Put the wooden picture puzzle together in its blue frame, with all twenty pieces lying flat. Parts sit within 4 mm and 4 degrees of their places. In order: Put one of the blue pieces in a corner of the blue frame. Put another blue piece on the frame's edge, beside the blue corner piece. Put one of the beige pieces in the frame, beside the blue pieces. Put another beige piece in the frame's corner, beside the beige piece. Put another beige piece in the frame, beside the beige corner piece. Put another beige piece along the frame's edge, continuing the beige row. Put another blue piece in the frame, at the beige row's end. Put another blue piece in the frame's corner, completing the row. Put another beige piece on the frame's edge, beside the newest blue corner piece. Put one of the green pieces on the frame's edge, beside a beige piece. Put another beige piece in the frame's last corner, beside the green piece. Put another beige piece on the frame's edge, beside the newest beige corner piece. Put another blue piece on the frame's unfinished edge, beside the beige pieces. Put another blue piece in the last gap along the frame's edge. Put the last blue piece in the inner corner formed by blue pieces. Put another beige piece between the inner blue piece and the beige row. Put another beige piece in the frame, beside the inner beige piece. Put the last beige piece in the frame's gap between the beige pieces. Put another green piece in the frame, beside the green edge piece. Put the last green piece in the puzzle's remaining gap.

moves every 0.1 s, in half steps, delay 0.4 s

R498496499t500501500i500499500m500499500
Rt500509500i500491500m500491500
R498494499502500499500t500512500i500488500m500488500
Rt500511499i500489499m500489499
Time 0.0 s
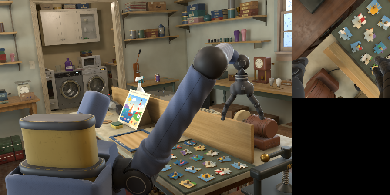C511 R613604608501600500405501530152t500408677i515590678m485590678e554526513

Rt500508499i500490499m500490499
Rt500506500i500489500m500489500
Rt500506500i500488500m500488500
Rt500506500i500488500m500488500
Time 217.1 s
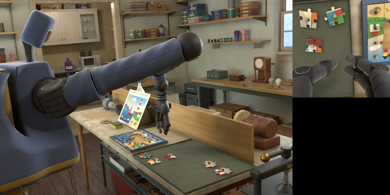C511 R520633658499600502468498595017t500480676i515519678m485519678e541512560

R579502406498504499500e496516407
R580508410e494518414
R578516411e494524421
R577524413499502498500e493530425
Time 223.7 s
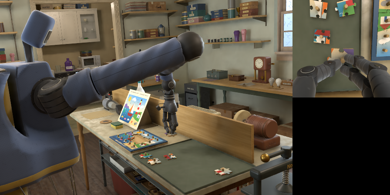C511 R526632660500600501464500593000t500489676i515516678m485508677e541511558

R424500599501496502500e465510604
R424506599502496501500e461514603
R424512597502496499500e457518602
R426520596502496499500e454524601
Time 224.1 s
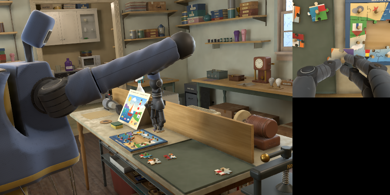C511 R510633682501600501459500591000t500489676i515516678m485508677e536511583

R426528596502496499500e450528600
R433536586
R442540573
R456544556
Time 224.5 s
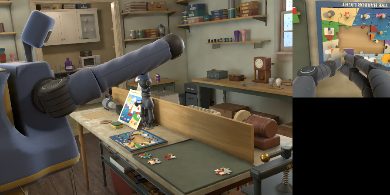C511 R494634704500600501457500590000t500489676i515516678m485508677e526513606

R469544538504498499500
R481536520
R492526509502500499500
R495514504
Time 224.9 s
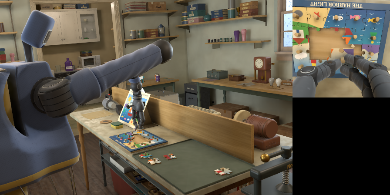C511 R479643723500600500455500589000t500489676i515516678m485508677e515519627

hold
hold
hold
hold
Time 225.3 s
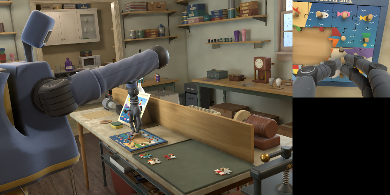C511 R475651729500600501454499589000t500489676i515516678m485508677e512526633

hold
R500498500
hold
Rt500503499i500494498
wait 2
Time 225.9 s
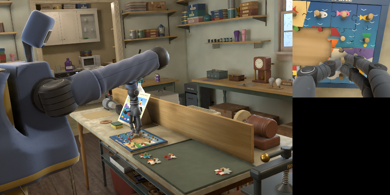C511 R475652729500600502454499589000t500489676i515516678m485508677e512526633

R498500499
R498502499500502500500
R496504501
R496504501e499504502
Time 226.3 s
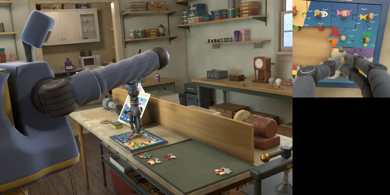C511 R475652729500600502454499589000t500489676i515515678m485508677e512526633

R498504501e499504502
R498502501e499504502
R498502499
R498504499
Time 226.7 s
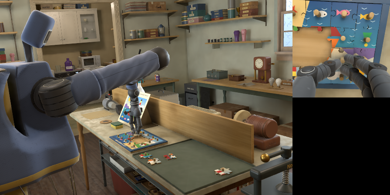C511 R475653729500600502455499589000t500489676i515515678m485508677e512527633

R498506501
R498506501
R498504501
hold
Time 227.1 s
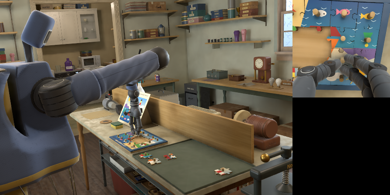C511 R475654729500600502455499589000t500489676i515515678m485508677e512527634

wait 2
R498502499
R498504499t500502500i500496499
Rt500501500i500499500
Rt500499500i500501500m500501500
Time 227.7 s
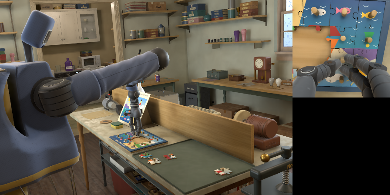C511 R475655729500600502455499589000t500489676i515515678m485508677e512528634

Rt500497500i500502500m500503500
Rt500496500i500504500m500504500
R496498499t500494500i500505500m500505500
R498490499t500490501i500507501m500507501
R499474498t500491501m500507501
R499456490t500496501i500500501
R505440465i500497500e517458466
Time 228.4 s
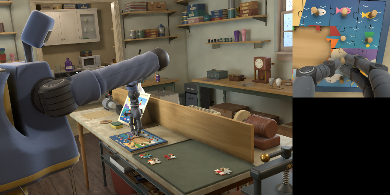C511 R475655729500600502455499589003t500488675i515517677m485511677e512528634

R513432438
R522436410500502500500
R527448390
R532464378498502501500e556474397
